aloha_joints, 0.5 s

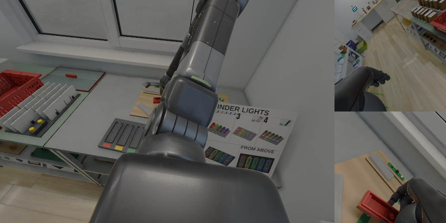R joints 25 126 -90 120 17 -31 139, 111 -650 84, 0 0 -100, 27 -96 0, 19, tips 16 23 124, 15 69 125, 6 45 62, -10 42 56, -22 41 51. L joints 113 25 -57 78 68 -111 45, 516 139 524, 0 0 -100, -100 0 0, 96, tips 15 12 123, 21 -106 124, 4 -106 125, -13 -107 122, -28 -104 102. Torso joints 291. Base. Head -81 47. Camera 22 -81 601, 7 -67 -74, -99 -15 4
[1.969, 0.429, -0.989, 1.363, 1.195, -1.945, 0.784, 1.00, 0.015, 0.012, 0.123, 0.021, -0.106, 0.124, 0.004, -0.106, 0.125, -0.013, -0.107, 0.122, -0.028, -0.104, 0.102, 0.429, 2.207, -1.567, 2.097, 0.300, -0.539, 2.431, 0.19, 0.016, 0.023, 0.124, 0.015, 0.069, 0.125, 0.006, 0.045, 0.062, -0.010, 0.042, 0.056, -0.022, 0.041, 0.051, 0.291, 0.000, 0.000, 0.000, -1.420, 0.819]

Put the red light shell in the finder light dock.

[1.972, 0.427, -0.989, 1.360, 1.195, -1.946, 0.783, 1.00, 0.015, 0.012, 0.123, 0.021, -0.106, 0.124, 0.004, -0.106, 0.125, -0.013, -0.107, 0.122, -0.028, -0.104, 0.102, 0.328, 2.119, -1.260, 2.233, 0.254, -0.595, 2.176, 0.04, 0.017, 0.039, 0.121, 0.017, 0.054, 0.122, 0.007, 0.045, 0.062, -0.010, 0.042, 0.057, -0.021, 0.041, 0.051, 0.291, 0.000, 0.000, 0.000, -1.419, 0.819]
